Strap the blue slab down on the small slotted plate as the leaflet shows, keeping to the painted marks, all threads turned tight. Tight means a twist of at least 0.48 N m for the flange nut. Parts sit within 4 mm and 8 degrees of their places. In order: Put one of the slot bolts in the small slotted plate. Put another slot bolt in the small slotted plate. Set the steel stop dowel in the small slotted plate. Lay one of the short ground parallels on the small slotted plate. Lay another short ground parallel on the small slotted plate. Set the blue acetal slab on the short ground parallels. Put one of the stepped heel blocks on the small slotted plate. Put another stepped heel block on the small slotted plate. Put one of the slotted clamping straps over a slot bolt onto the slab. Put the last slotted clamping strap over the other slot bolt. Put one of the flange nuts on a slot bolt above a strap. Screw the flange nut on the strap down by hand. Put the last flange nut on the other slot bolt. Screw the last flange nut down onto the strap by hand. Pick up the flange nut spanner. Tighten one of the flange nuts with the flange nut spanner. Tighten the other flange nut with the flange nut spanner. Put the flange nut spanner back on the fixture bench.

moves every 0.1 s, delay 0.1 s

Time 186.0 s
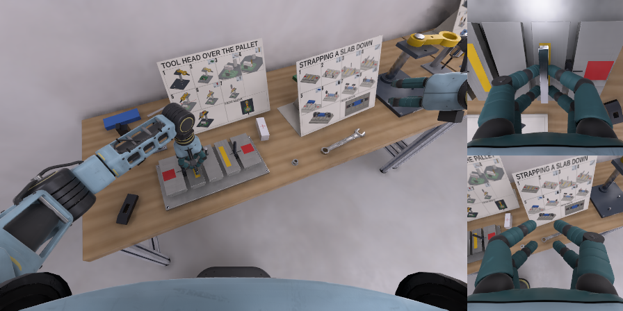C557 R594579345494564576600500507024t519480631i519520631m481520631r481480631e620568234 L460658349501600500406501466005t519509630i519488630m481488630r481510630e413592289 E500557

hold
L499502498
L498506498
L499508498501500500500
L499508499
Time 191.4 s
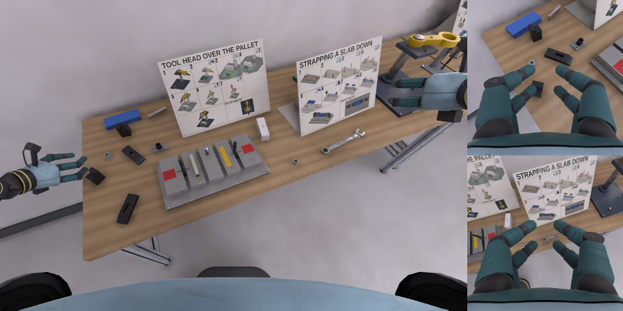C557 R594579346494564576600500507024t519480631i519520631m481520631r481480631e620567234 L374638337521565574596500473028t519522631i519478631m481478631r481522631e380584224 E500557

hold
hold
hold
L502499500
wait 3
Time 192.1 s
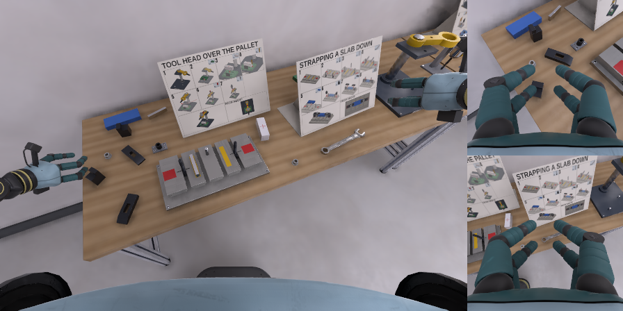C557 R594579346494564576600500507024t519480631i519520631m481520631r481480631e620567234 L375638337520565574596500473028t519522631i519478631m481478631r481522631e380584224 E500557

hold
B503502496
B511507486
B523515470
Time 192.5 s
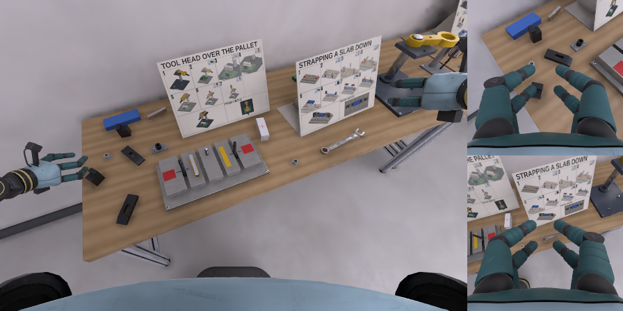C557 R594579346494564577600500507024t519480631i519520631m481520631r481480631e620567236 L374637337520564574596501473028t519522631i519478631m481478631r481522631e379584225 E500557

B535522455
B545528443
B551531435
B554533430
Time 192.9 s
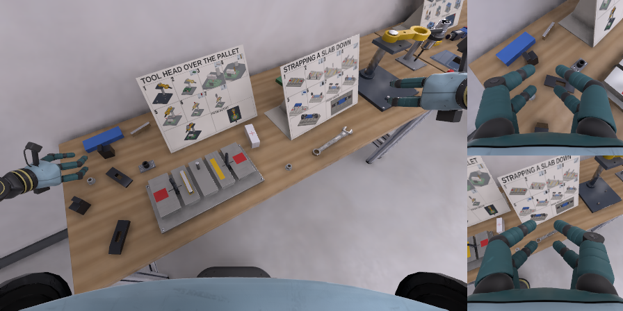C557 R594579346494564576600500507024t519480631i519520631m481520631r481480631e621567235 L375638337521564574596500473028t519522631i519478631m481478631r481522631e380584225 E500557

B554533431
B550530436
B543526445
B533520458
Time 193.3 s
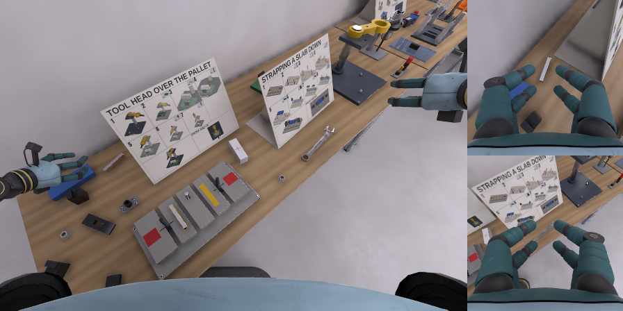C557 R594579345495564576600500507024t519480631i519520631m481520631r481480631e621567233 L375638337521565573596500473028t519522631i519478631m481478631r481522631e381584223 E500557

B521514473
hold
hold
hold
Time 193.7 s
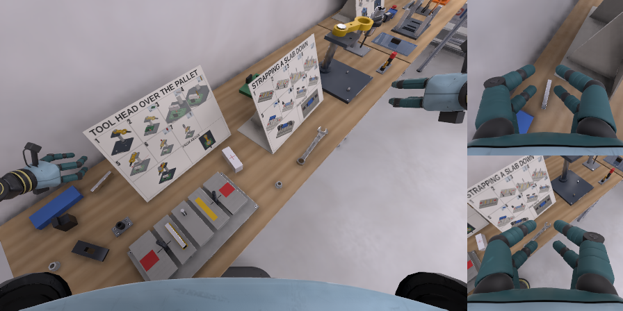C557 R595579345494564576600500507024t519480631i519520631m481520631r481480631e621568233 L375638336521565574596500473028t519522631i519478631m481478631r481522631e380584222 E500557

hold
hold
hold
hold
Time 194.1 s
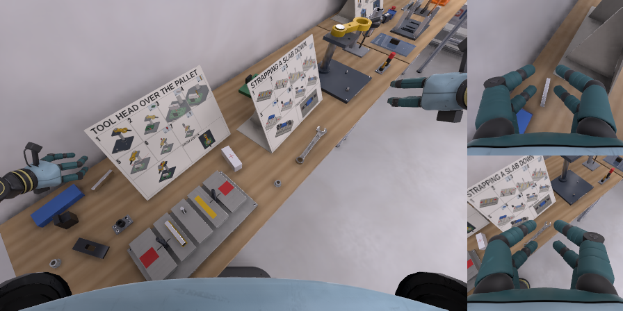C557 R594579346494564576600500507024t519480631i519520631m481520631r481480631e620567234 L375638337520565573596500473028t519522631i519478631m481478631r481522631e380584224 E500557

hold
hold
L501499498
hold
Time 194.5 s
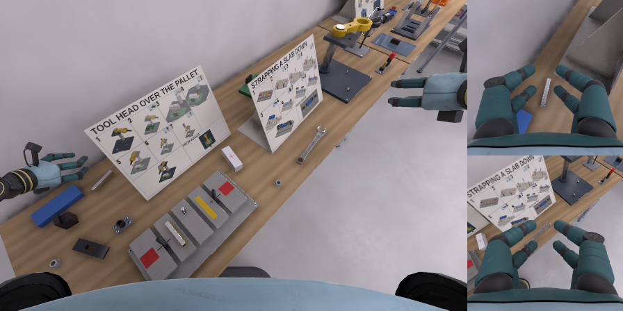C557 R594579346494564576600500507024t519480631i519520631m481520631r481480631e620567235 L375638337520565574596501473028t519522631i519478631m481478631r481522631e380584224 E500557

hold
hold
L500506498498501501500
L500512498495502501500
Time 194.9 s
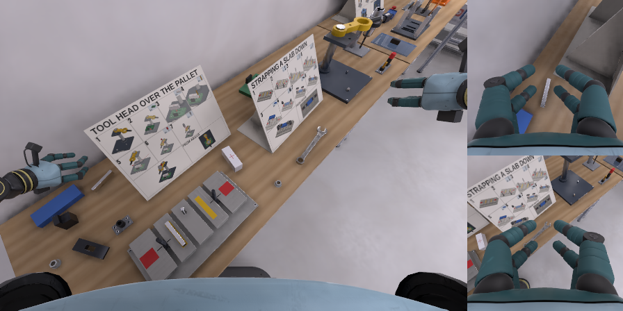C557 R594579346494564576600500507024t519480631i519520631m481520631r481480631e620567234 L375638337521565573596501473028t519522631i519478631m481478631r481522631e380584224 E500557

L500517499489504503500
L499518500483506505500
L500517500477508508500
L499515500472509510500
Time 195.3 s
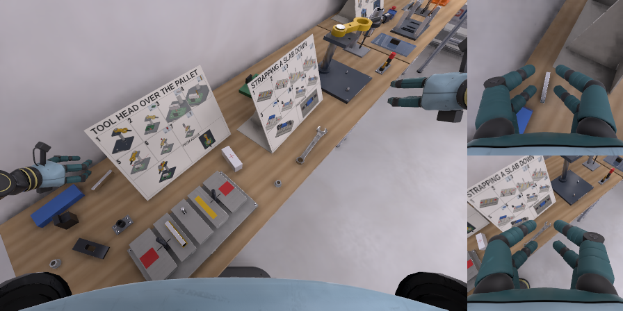C557 R594579346494564576600500507024t519480631i519520631m481520631r481480631e620567235 L375644337521576561594500467028t519522631i519478631m481478631r481522631e376580231 E500557

L499512499470510512500
L497510498469510513500
L496511499472509512500
L498515501477507511500
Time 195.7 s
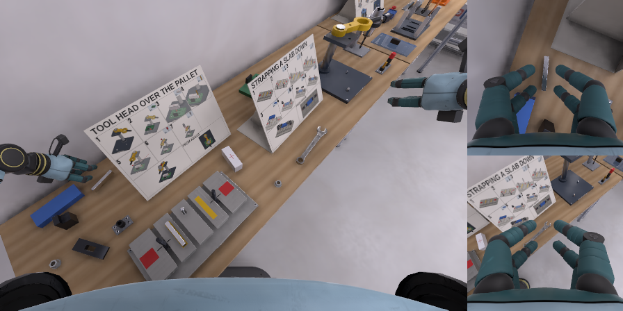C557 R594579345495564576600500507024t519480631i519520631m481520631r481480631e620567234 L374649336515594530590500456028t519522631i519478631m481478631r481522631e373575246 E500557

L501518503485505507500
L503519503492503504500
L503514502
L502508501499501501500
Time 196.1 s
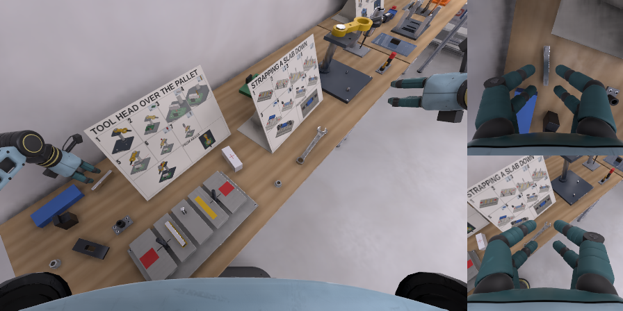C557 R594579345494564576600500507024t519480631i519520631m481520631r481480631e620567234 L375655337510598517588499452028t519522631i519478631m481478631r481522631e377581254 E500557

L501502500
hold
hold
L502505500
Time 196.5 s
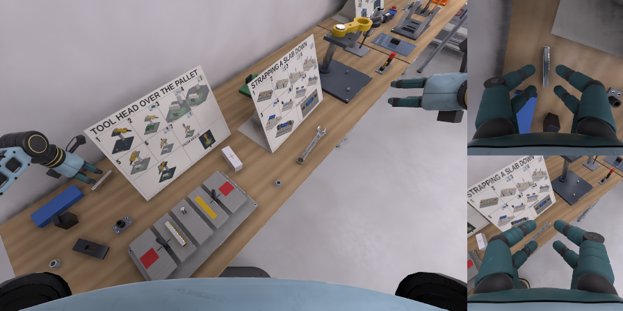C557 R594579345494564576600500507024t519480631i519520631m481520631r481480631e620567234 L375656337509598516588500452028t519522631i519478631m481478631r481522631e377581254 E500557

L503512501
L504521502
L504527504
L504528504
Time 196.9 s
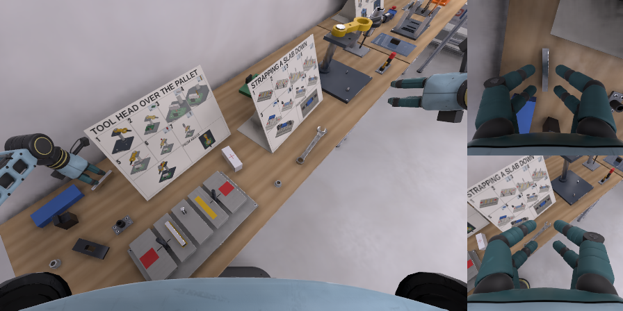C557 R594579345494564576600500507024t519480631i519520631m481520631r481480631e620567234 L376662338510598516588500452028t519522631i519478631m481478631r481522631e380585256 E500557

L503526504
L502521503
L502516502
L501510501
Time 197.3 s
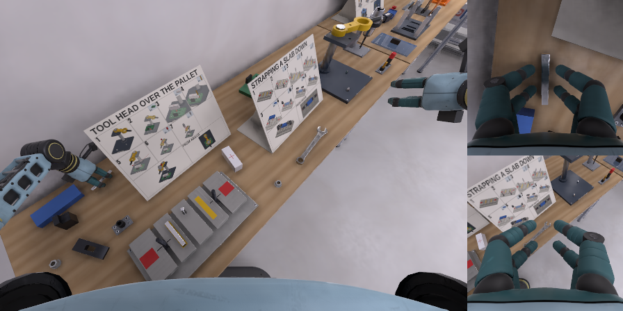C557 R594579345494564576600500507024t519480631i519520631m481520631r481480631e620567234 L377669339510598516588499452028t519522631i519478631m481478631r481522631e383589259 E500557

L501505500
hold
Lt500496500i500504500m500505500r500495500
hold
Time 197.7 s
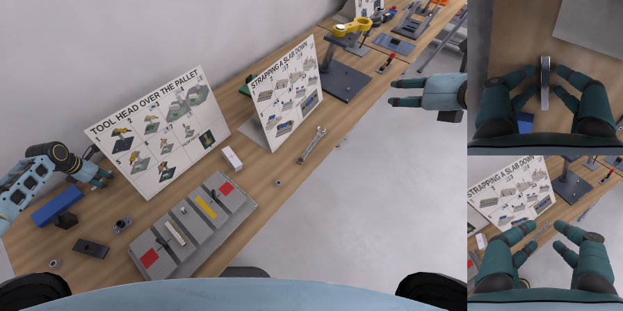C557 R594579345494564576600500507024t519480631i519520631m481520631r481480631e620567234 L377671340509598516588500452026t519521631i519479631m481479631r481521631e384589260 E500557

Li500504500
Lt500496500i500504500m500505500r500495500
Li500504500m500505500
Lt500496500i500504500r500495500
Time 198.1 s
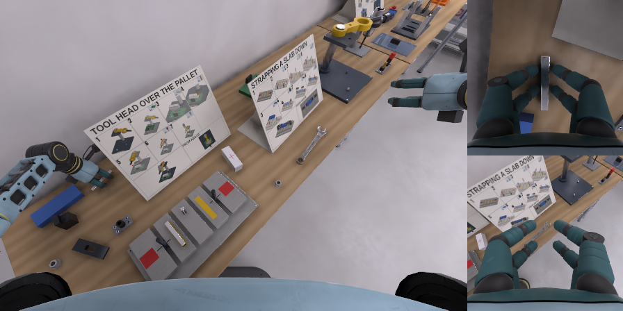C557 R594579345494564576600500507024t519480631i519520631m481520631r481480631e620567234 L377671340509598517588500452016t519516631i519484631m481485631r481515631e384589260 E500557

Lt500496500i500504500m500505500r500495500
Li500504500m500505500r500495500
Lt500496501i500504501m500499500r500501500
Lt500501500i500501500m500502499r500498499
Lt500491496i500514493m500517492r500483492
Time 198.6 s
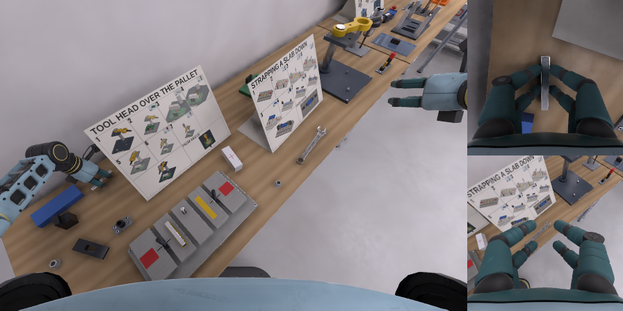C557 R594579345494564576600500507024t519480631i519520631m481520631r481480631e620567234 L377671340509598517588500452010t519513631i519487632m481487631r481513631e384589260 E500557

Lt500482490i500528483m500531482r500470483
Lt500476486i500535476m500537475r500464475
Li500533478
Lt500478488r500465476
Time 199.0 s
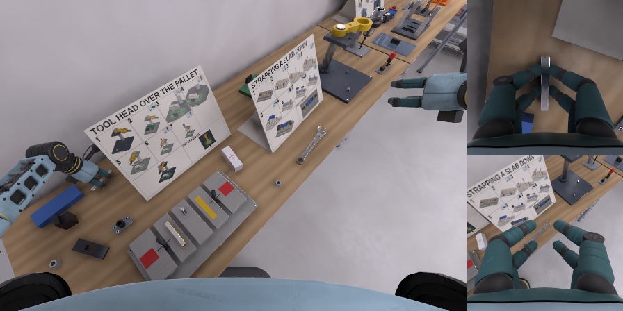C557 R594579345494564576600500507024t519480631i519520631m481520631r481480631e620567234 L377671340509598516588500452005t519511629i519489630m481489631r481511630e384589260 E500557

Li500533477
hold
hold
hold
hold
L499499499
hold
hold
L500498499
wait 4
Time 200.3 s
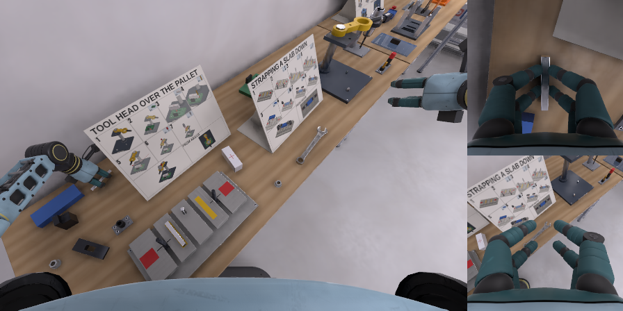C557 R594579345494564576600500507024t519480631i519520631m481520631r481480631e620567234 L377671340509598517588500452005t519511629i519489630m481489631r481511630e384589260 E500557

Le507510498
Le514518497
Le519523497
Le522523498
hold
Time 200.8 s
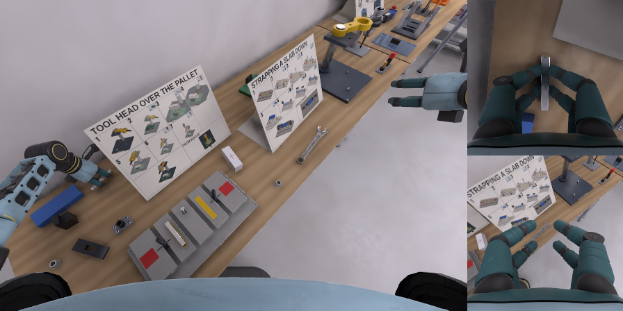C557 R594579345494564576600500507024t519480631i519520631m481520631r481480631e620567234 L377670340510598517587500452005t519511629i519489630m481489631r481511630e389595259 E500557

Le512511500
hold
hold
L500499499
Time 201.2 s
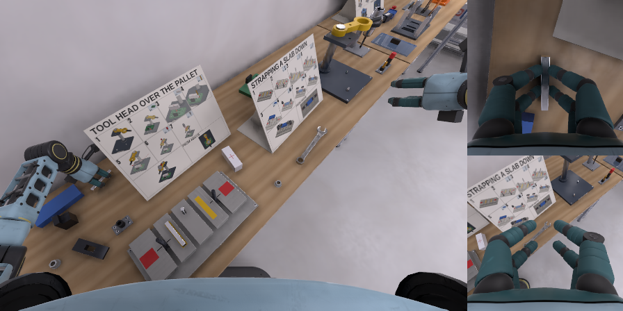C557 R594579345494564576600500507024t519480631i519520631m481520631r481480631e620567234 L377670339510598517588500452005t519511629i519489630m481489631r481511630e392598259 E500557

hold
hold
L499492495
L499483491
L497471485
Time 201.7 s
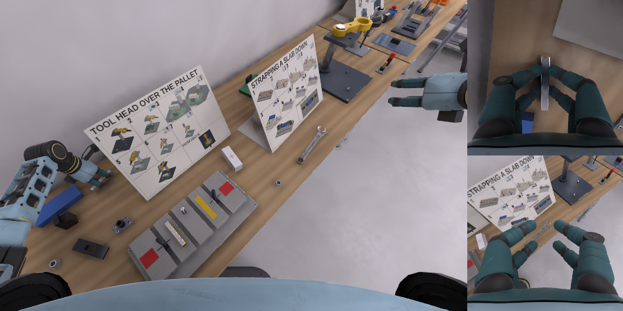C557 R594579345494564576600500507024t519480631i519520631m481520631r481480631e620567234 L376669338509598517588500452005t519511629i519489630m481489631r481511630e391598257 E500557

L496462481
L496455478
L496451477500501500500
L496447479500505500500
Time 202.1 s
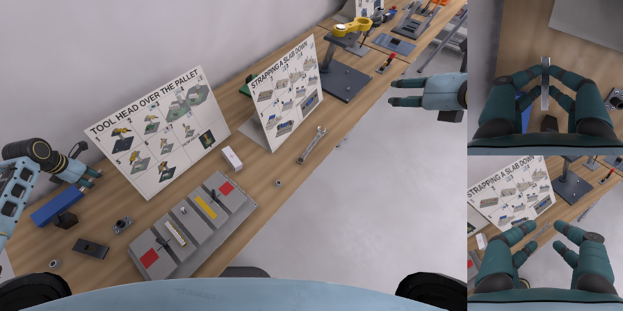C557 R594579345494564576600500507024t519480631i519520631m481520631r481480631e620567234 L375656332509598517588501452005t519511629i519489630m481489631r481511630e385594248 E500557

L499445482500511500500
L508445481499520500500
L520449478499528500500
L536464469499533500500
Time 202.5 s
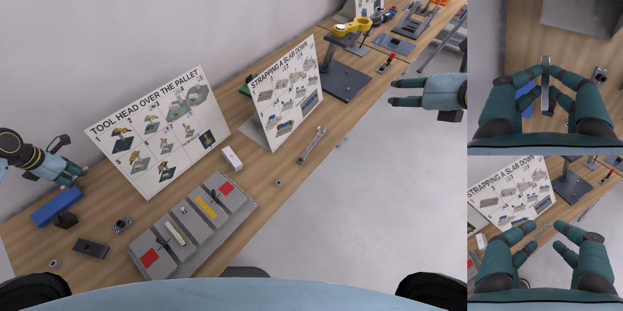C557 R594579345494564576600500507024t519480631i519520631m481520631r481480631e620567234 L377639326511598516578501437005t519511629i519489630m481489631r481511630e380588242 E500557

L550480459499535499500
L560493452499536499500
L565498450499536499500
L568499452499537500500
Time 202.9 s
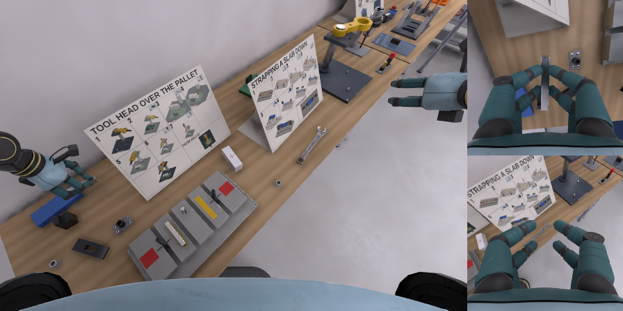C557 R594579345494564576600500507024t519480631i519520631m481520631r481480631e620567234 L393634313515598510548502412005t519511629i519489630m481489631r481511630e380587231 E500557

L571500457498537500500
L574500465498538499500
L577500473498539499500
L579499483499539499500
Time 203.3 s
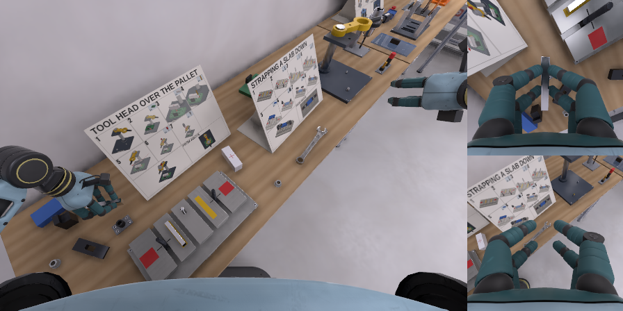C557 R594579346494564576600500507024t519480631i519520631m481520631r481480631e620567235 L417634301517598502508501400005t519511629i519489630m481489631r481511630e380586228 E500557

L580499492499539499500e500510550
L579499502500537499500e517527561
L580499510500536499500e533538567
L581498516500536499500e539532576
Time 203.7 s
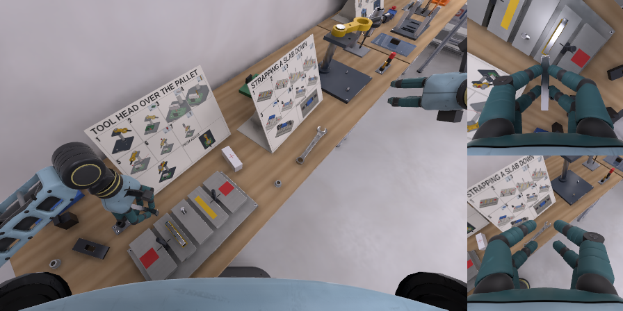C557 R594579346495564576600500507024t519480631i519520631m481520631r481480631e620567234 L442635299516599494467500406005t519511629i519489630m481489631r481511630e383593246 E500557

L580499518500536499500e542520579
L572504518500532499500e540508573
L561512516500527499500e539505556
L543524512501519499500e531506533
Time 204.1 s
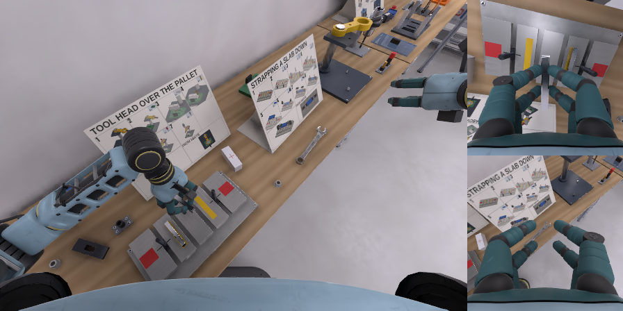C557 R594579345495564576600500507024t519480631i519520631m481520631r481480631e620567234 L466636304513598488436499423005t519511629i519489630m481489631r481511630e397598269 E500557

L527535509501512499500e522508514
L514544506e513508501
L507546504
L504541503
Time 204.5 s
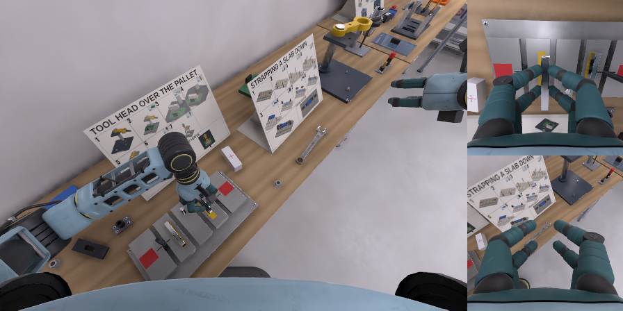C557 R594579345494564576600500507024t519480631i519520631m481520631r481480631e620567234 L473649307512598486428499431005t519511629i519489630m481489631r481511630e403601272 E500557

L502533503
L501521501
hold
hold
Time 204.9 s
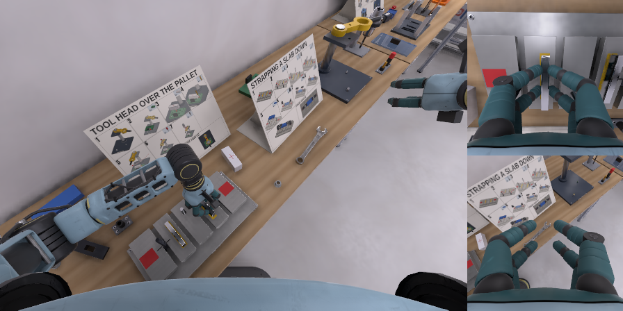C557 R594579345494564576600500507024t519480631i519520631m481520631r481480631e620567234 L474658308512598487428500431005t519511629i519489630m481489631r481511630e405602270 E500557

hold
hold
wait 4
L498500500
hold
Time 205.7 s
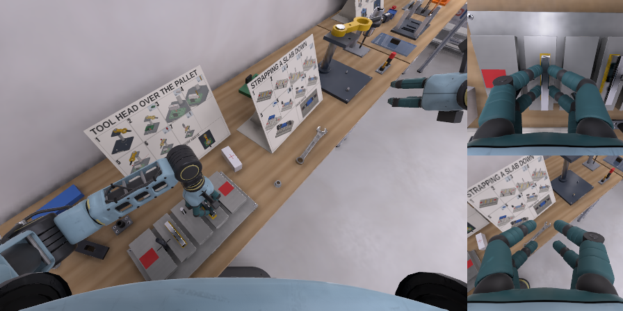C557 R594579345494564576600500507024t519480631i519520631m481520631r481480631e620567234 L474658308512598487428500431005t519511629i519489630m481489631r481511630e405602270 E500557

hold
L499499499
hold
Lt500479489i500534476
L500503499
L500507499
L500509499
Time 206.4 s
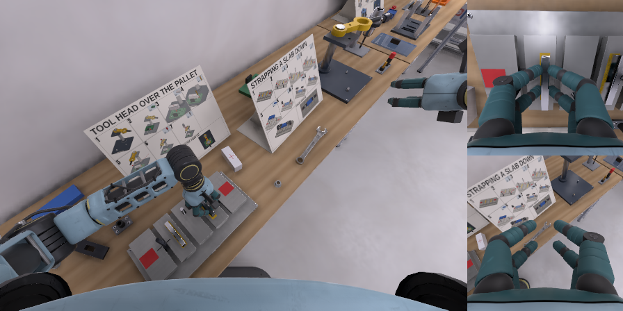C557 R594579345494564576600500507024t519480631i519520631m481520631r481480631e620567234 L474658308512598487428500431005t519511630i519489630m481489631r481511630e405603270 E500557

L499509499t500484492i500527484m500528483r500472484
L499506499t500494498i500510496m500510496r500490496
Lt500501500i500499500m500499500r500501500
Lt500503500i500497500m500497500r500503500
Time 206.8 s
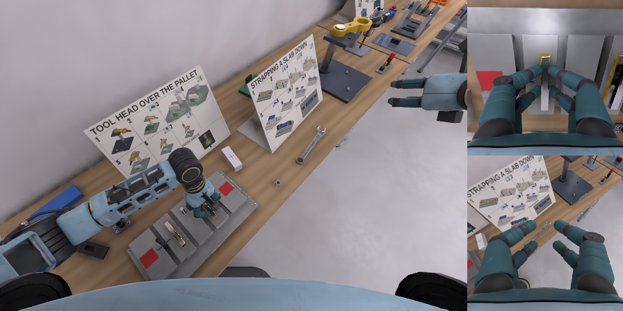C557 R594579345494564576600500507024t519480631i519520631m481520631r481480631e620567234 L474661308512598487428500431007t519512630i519489630m481488631r481512631e405603270 E500557

Lt500504500i500496500m500496500r500504500
hold
Lt500501500m500497500r500503500
Lt500501500i500498500m500497500r500503500
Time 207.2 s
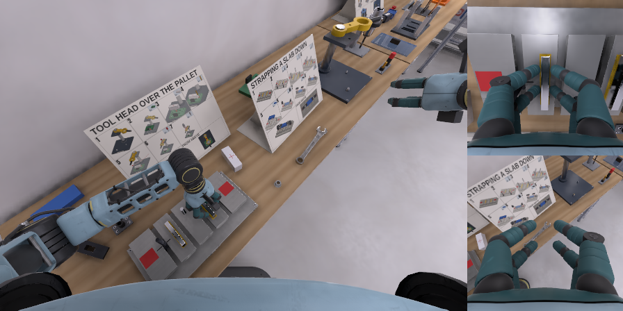C557 R594579345494564576600500507024t519480631i519520631m481520631r481480631e620567234 L474661308512598487428500431015t519516630i519484630m481484631r481516631e405603270 E500557

Lt500502501i500498500
Li500498500
Lt500502501m500499500
hold
Li500499500
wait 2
L498492500
L497483501
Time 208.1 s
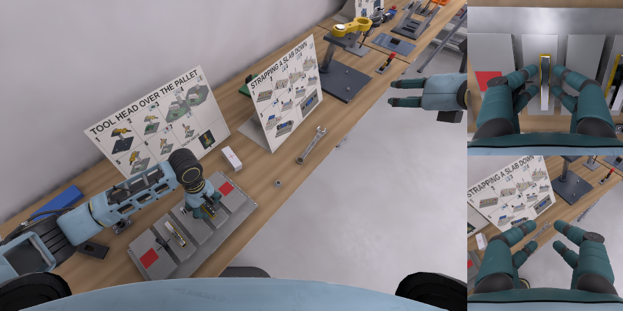C557 R594579345494564576600500507024t519480631i519520631m481520631r481480631e620567234 L474661308512598487428500431020t519518631i519482631m481482631r481518631e405603270 E500557

L496470503
L494460504
L491454504500499500500
L485453502499497500500t500506500i500494500m500494500r500506500
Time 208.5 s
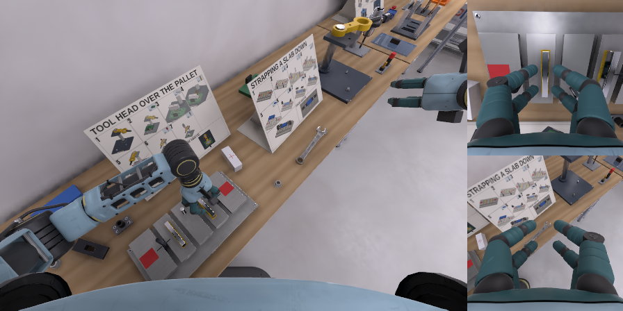C557 R594579345494564576600500507024t519480631i519520631m481520631r481480631e620567234 L473650309513598488428500430020t519518631i519482631m481482631r481518631e403601272 E500557

L472462495499492499500t500518500i500482500m500482500r500518500
L456474487499486499500t500525500i500475500m500475500r500525500
L441489478499479499500i500480500
L431499472499475500500
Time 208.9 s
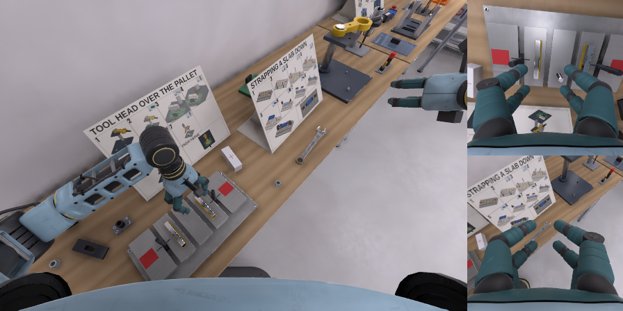C557 R594579345494564576600500507024t519480631i519520631m481520631r481480631e620568234 L461640307515598489438501422065t519542632i519460631m481460632r481539631e392595266 E500557

L426505469499473500500
L425506468499473500500
L425507469499473500500
L426506471499473500500r500501500
